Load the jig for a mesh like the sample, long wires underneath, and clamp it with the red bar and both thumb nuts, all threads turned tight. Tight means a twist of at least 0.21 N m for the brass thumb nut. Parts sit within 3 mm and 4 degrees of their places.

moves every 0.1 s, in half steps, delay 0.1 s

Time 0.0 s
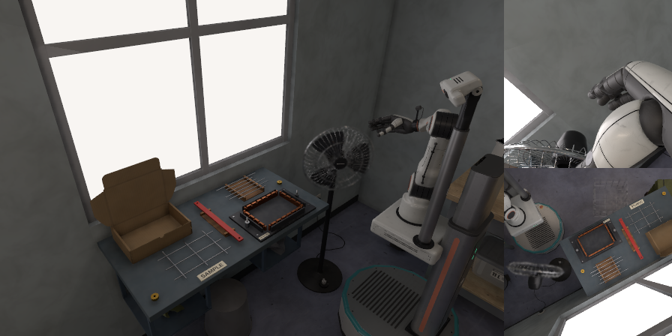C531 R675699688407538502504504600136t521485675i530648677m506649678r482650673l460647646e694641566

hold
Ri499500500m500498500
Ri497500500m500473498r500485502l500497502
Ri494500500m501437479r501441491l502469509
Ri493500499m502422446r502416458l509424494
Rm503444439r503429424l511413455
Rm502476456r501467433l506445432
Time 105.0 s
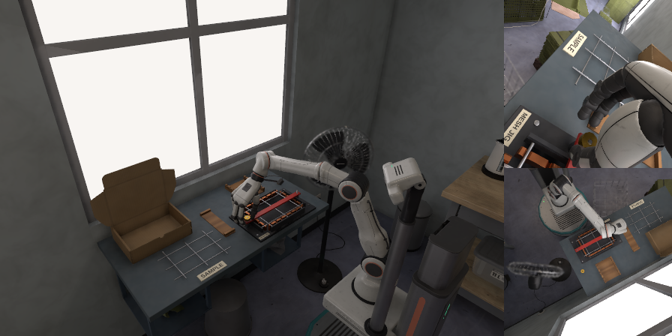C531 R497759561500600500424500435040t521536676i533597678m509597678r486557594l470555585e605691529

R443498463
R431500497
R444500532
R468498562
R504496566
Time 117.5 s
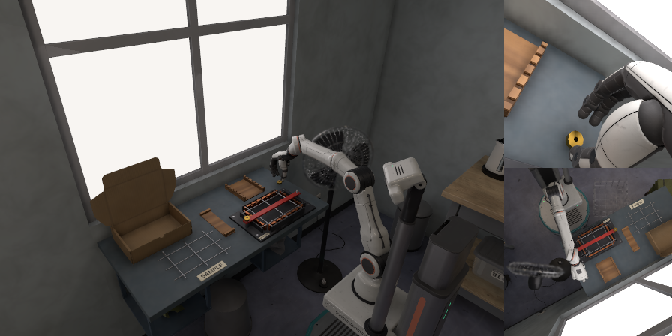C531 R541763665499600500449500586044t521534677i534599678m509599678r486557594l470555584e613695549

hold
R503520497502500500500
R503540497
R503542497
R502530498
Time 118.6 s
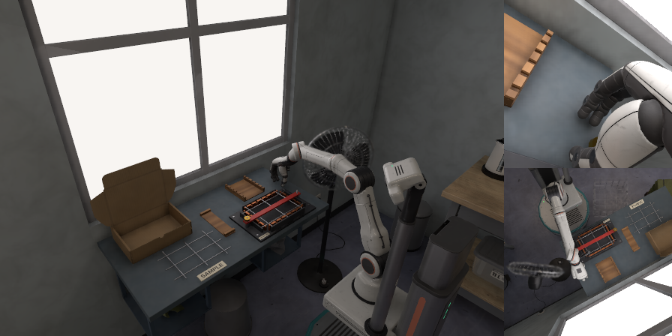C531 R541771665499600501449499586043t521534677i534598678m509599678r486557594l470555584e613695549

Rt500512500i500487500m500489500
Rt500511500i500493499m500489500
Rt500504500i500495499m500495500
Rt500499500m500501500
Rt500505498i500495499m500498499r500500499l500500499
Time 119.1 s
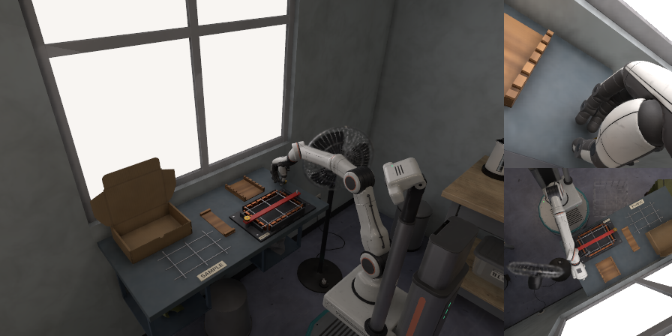C531 R541771665499600501449499586019t521546677i534586678m509587678r486557594l470555584e613695549

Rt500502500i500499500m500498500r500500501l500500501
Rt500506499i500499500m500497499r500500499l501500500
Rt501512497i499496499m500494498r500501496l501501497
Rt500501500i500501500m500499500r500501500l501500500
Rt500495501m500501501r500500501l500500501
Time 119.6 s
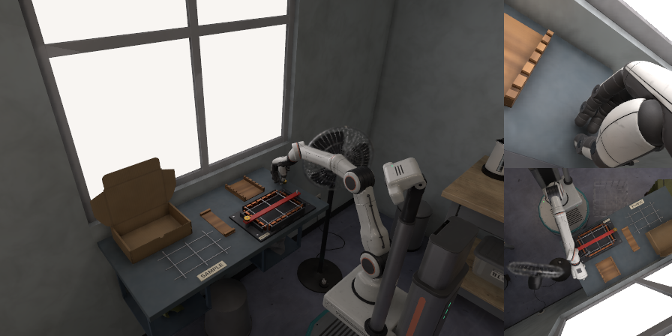C531 R541771665499600501449499586004t522556674i533582677m509582676r486558591l470556582e613695549

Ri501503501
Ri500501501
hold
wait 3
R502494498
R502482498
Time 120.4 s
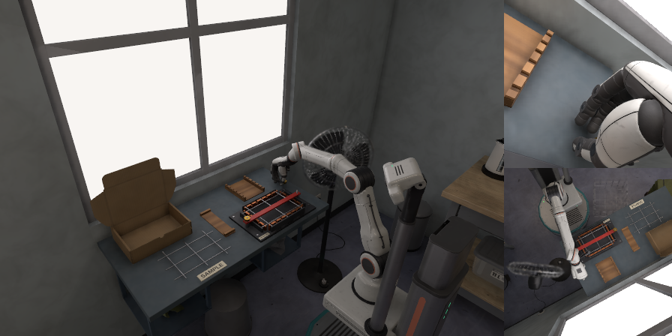C531 R541771665499600501449499586016t522548676i534585678m509585677r486557593l469555584e613695549

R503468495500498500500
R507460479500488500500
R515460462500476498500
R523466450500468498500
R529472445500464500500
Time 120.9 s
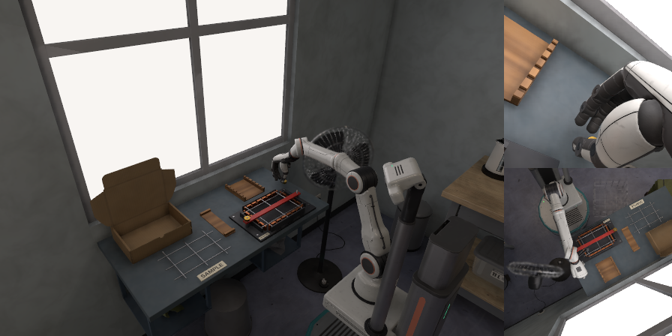C531 R543763659500600502439499579016t522548676i534585678m509585677r486557593l469555584e617692543

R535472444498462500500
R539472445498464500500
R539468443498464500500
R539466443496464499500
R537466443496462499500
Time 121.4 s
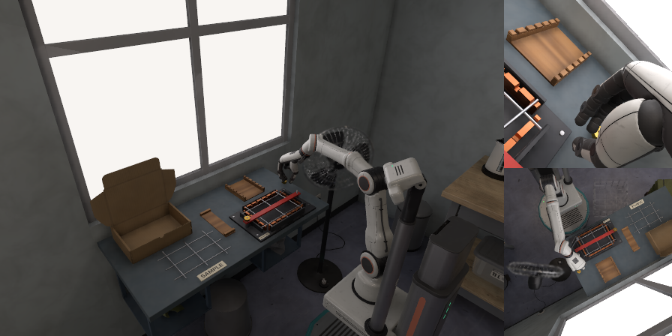C531 R553755644500600503415498553016t522548676i533585678m509585677r486557593l469555584e625687534

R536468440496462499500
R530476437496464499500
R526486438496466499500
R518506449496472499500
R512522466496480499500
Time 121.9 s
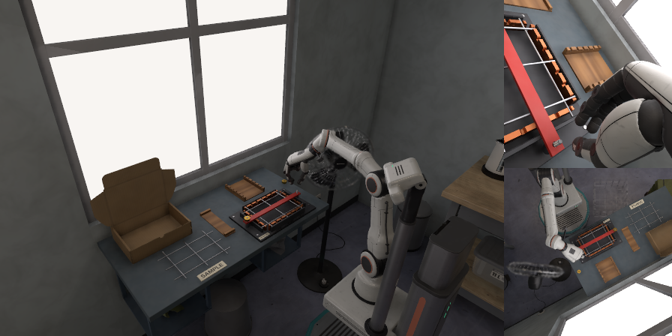C531 R560749630499600503403499525016t522548676i533585678m509585677r486557593l469555584e629685528

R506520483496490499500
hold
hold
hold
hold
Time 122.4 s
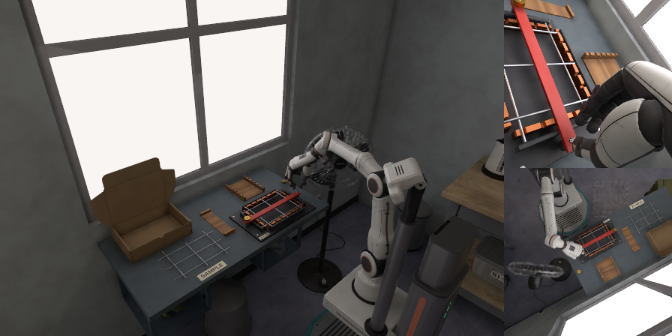C531 R562752625499600501401499516016t522548676i533585678m509585677r486557593l469555584e629685527

R497490512508500502500t500497501i500503500m500504501
R496488526518500502500t500491501i500509500m500509501
R493504541526498502500t500487500i500514500m500514500
R488526555532498503500
R482536562536500506500
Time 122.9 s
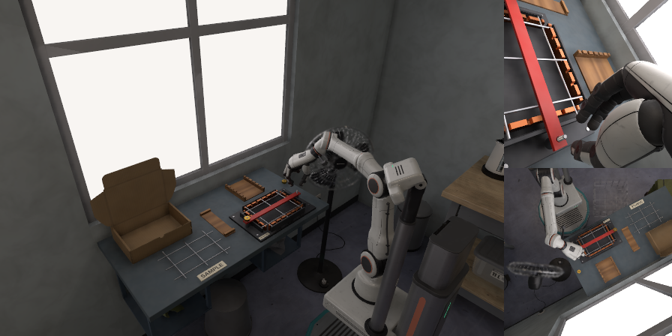C531 R560751632498599512401496516032t521540677i533593678m509593678r486557593l469555584e629685526

R482532564538502506500
R478524561536502506500t500499500
R477520558538502506500
R476518554538502506500
R478518551536504506500
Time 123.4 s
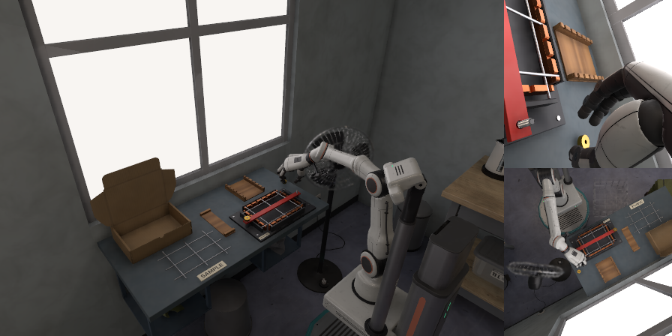C531 R554759650494590543402487514044t521534676i533599678m509599678r486557593l469555584e628686528

R484524544528504504500
R492528535518502504500
R498518520510500502500
hold
hold
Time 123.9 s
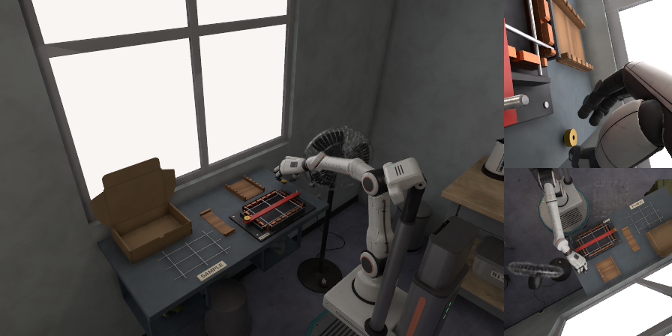C531 R550765662493580560403481513044t521534676i533599678m509599678r486557593l469555584e626687532

hold
R500514510
R501530523
R501534523
R500522516
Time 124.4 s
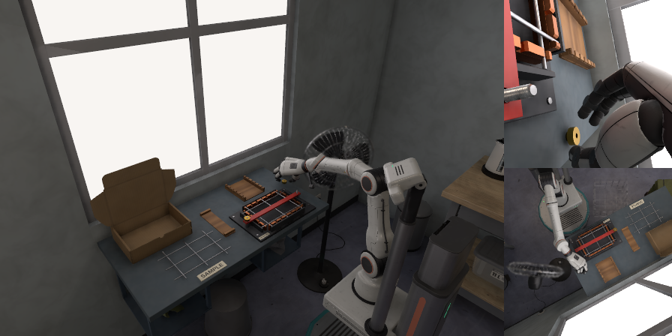C531 R550769665493579560403481513044t521534676i533599678m509599678r486557593l469555584e625688536

R500510508
hold
R500504500500500502500
Rt502498501
hold
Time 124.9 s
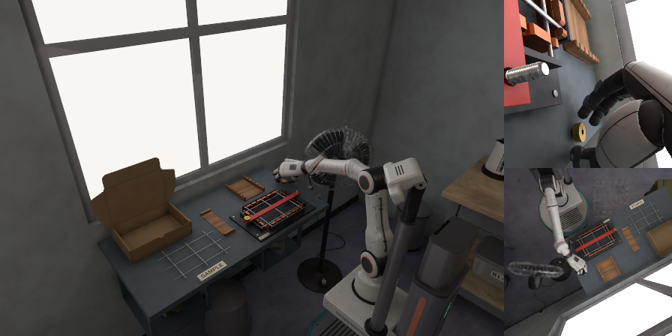C531 R550771667493579561403481513043t520535676i533599678m509599678r486557593l469555584e624688538

Rt502501501i500497500m500498500
Rt502507500i500491500m500492500
Rt502512500i500487500m500488500
Rt502512500i500489500m500488500
Rt503509498i499496499m500497499r500500499l501500499
Rt504520493i498491496m500494496r500500496l501501497
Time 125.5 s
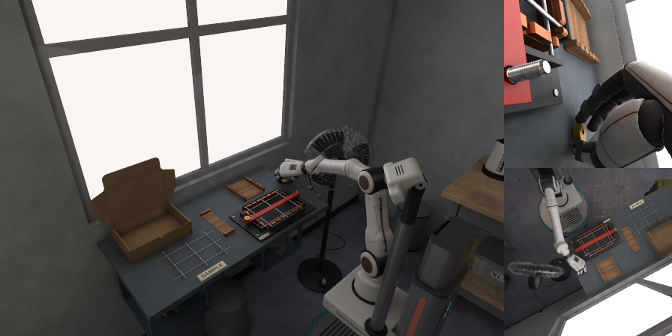C531 R550771667493579561403481513022t519544677i534588679m509587678r486557593l469555584e624689538

Rt505531488i497485494m499489494l501501496
Rt504525491m499491496r500500496l501501496
R502498498t503516495i498483495m500496499r500500496l501501496
Rt504516495i498482494r500501496
Rt504518494i498481494r500501496l500501497
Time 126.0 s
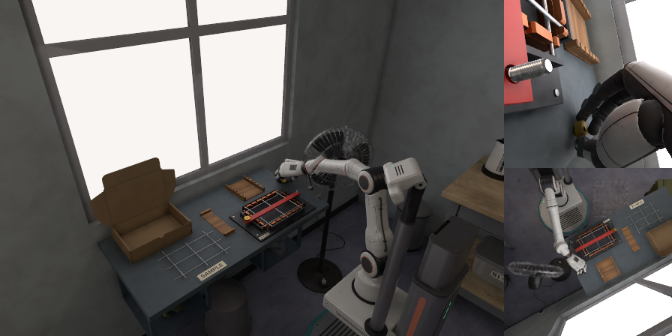C531 R550771667492579560403481513014t519550674i534591678m508581674r486557587l470557578e624689538

R500498498t504521493i497480494m500496498r500501496l500501497
Rt505524492i496479493m500495497r500501496l500501497
Rt506526491i496478493m500493497r500501496l500501497
R502496498t506524492l500501497
R502484498t505517495i497483495m500496499r499501497l500501497
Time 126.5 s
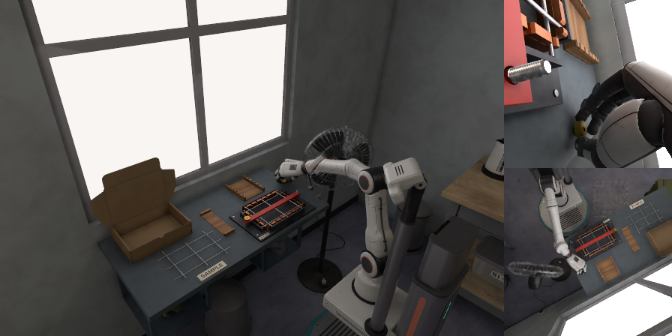C531 R550771667492579560403481513013t519551674i535590679m509581675r486559581l469559573e624689538

R503468495t504512497i497485496m500498499r499502498
R508456471500496500500i497485496m500499499
R519454445500494500500t503509498i497486496m500501500r500502499
R528462422500490500500i497487496
R531472408500486500500l500500501
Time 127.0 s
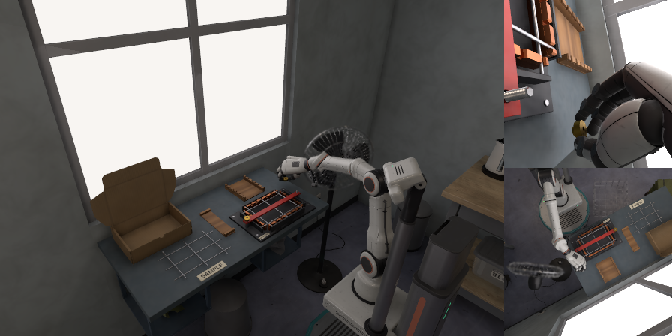C531 R553761656489579560402480508015t520549676i535590679m509581675r486561579l469560571e629685526

R532470405500486500500t503513496i497483495m500498499
R529464406498486498500
R528458410497486497500
R529458414497488497500t504513497i497487497m500499500
R524478431496492499500
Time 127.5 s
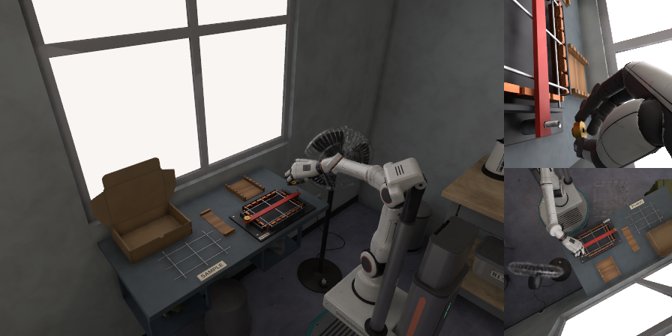C531 R561751632482578560402481496015t519548676i535589679m509581675r486561579l468560572e637684503

R515502452496494499500t504512497i497488496
R507510477t503509498i497488496m500501500
Rt503506499i498489497m500502501l501500500
Rt503503499i498491497m500503501
Rt502503499i499493498m500503501r500500501l501499501
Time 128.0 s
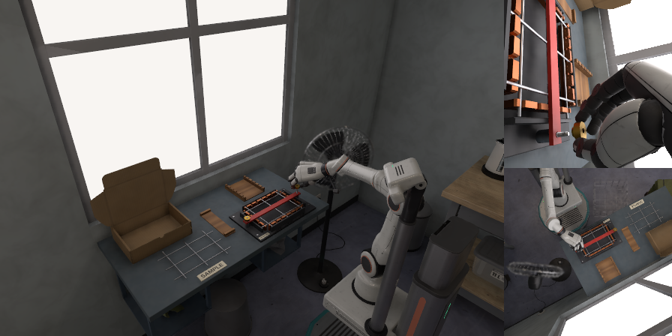C531 R563752625481579558402481493018t520546677i534588679m509582676r486561579l469560572e639684498

Rt502502499i499494498m500503501r500499503l501499503
Rt501504499r500498504l501498504
R502502498502498500500t501507498i499494498
R502506498504498501500t501509498m500499499r499500500l501500500
R502510498504500501500i499493498r499501498l500501498
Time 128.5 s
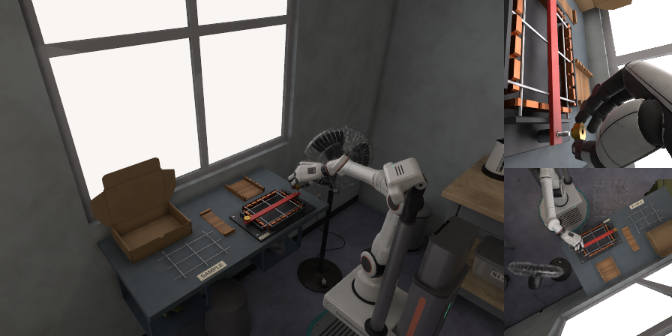C531 R563753625480578559402481492020t520545676i534588678m509585677r486559583l469558576e639684498

R502510498t502509498r500501497
R500510500502500500500t502509498m500499500l500501498
R500514500i498492498r500501498
R500516500
R502514500t502508498
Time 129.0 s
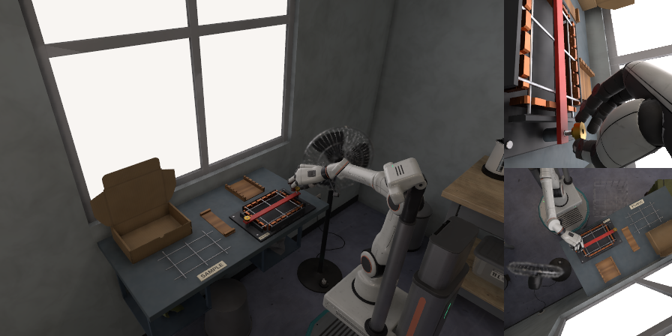C531 R563756625480577560402481492018t520546676i534588679m509583676r486561580l469559573e639684498

R502512498
Rt502507499
R500500500
Ri499493498
Rt502507498m500501500
Rt501504499i500497499
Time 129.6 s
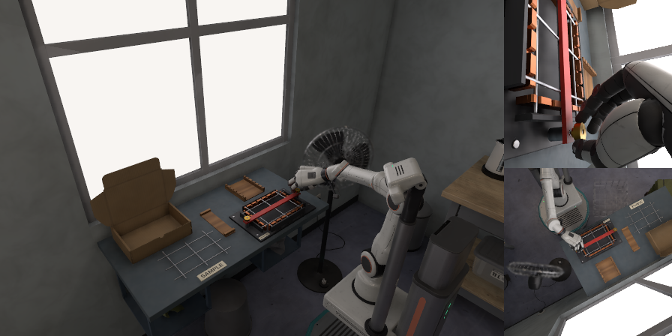C531 R563758625480577560402481492021t520544677i534589679m509583676r486561580l469559573e639684499

Rt500501500i499500500m500499500
Rt500499500i500501500m500501500
Rt500498500i500502500m500502500
Rt500498500i500502500m500503500
Rt500497500i500503500m500503500
Rt501493500i500507500m500509501r500497504l501498503
Ri500507499m500510501r500496505l501497505
Rm500508501r500498509l501498508
Rt501498500m500504501r500499506l501499506
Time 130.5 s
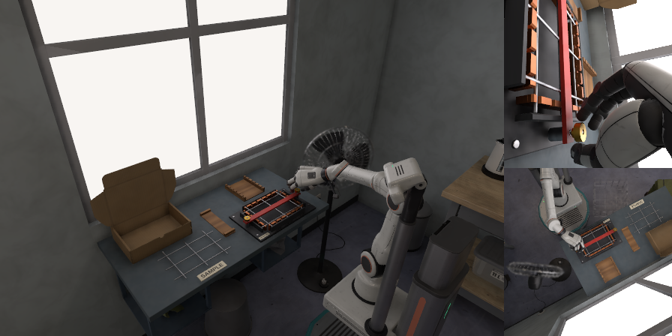C531 R563758625480577560402481492038t520537677i534596678m509595677r486558584l469556576e639684499

Rl501499505
Rr500500503l501499503
Rr500500503
Rr500500503l500500502
Rr500500503
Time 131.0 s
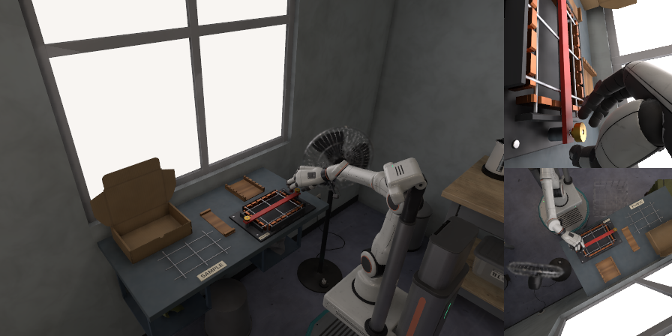C531 R563758625480577560402481492040t521536677i534598678m509597678r486557592l470555584e639684499

hold
R500498500497500497500
R500498502487498495500
R501498504477496491500
R503498507472494490500
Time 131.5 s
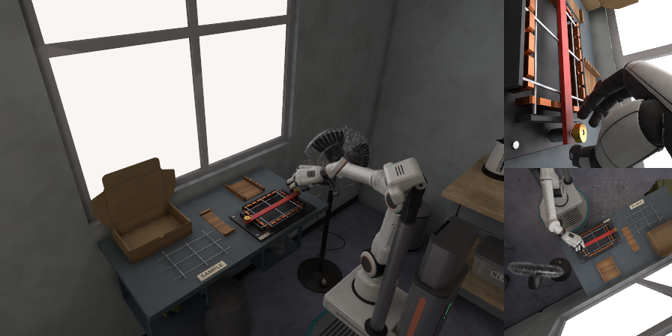C531 R563758625482583553402484492040t521536677i534598678m509597678r486557594l469555584e637684503

R500496508468496489500
R500498508466496486500
R501498506468496487500
R501498506468498487500
R501498506466500486500
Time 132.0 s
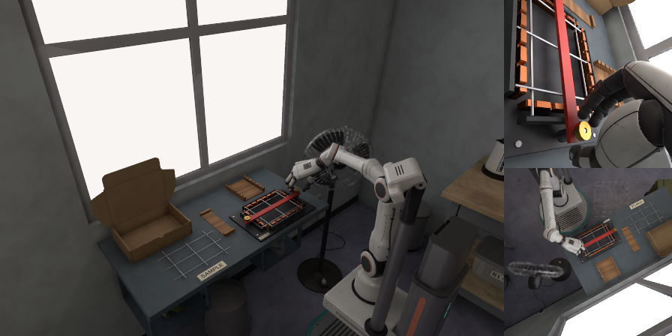C531 R563758626492597525401494492040t521536677i534598678m509597678r486557594l469555584e632684520

R498500508466500488500
R498500508472500490500
R501500506477500491500
R492498500487500495500
R474498496494500499500
